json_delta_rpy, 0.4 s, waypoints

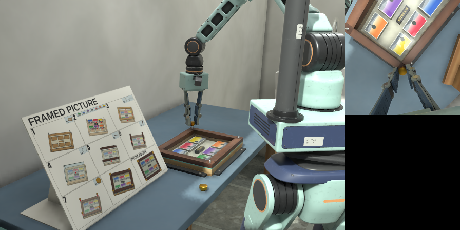R 431 270 77, 0 0 -100, -26 96 0, 22. Base. Camera -940 536 516, 95 -13 -29, -13 -99 2

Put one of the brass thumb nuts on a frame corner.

{"arm": {"position": {"x": 0.0, "y": -0.6, "z": -7.3}, "rotation": {"roll": 0.0, "pitch": -0.1, "yaw": 0.0}, "grip": 0.08}, "base": {"forward": 0.1, "left": 0.0, "turn_left": 0.0}}
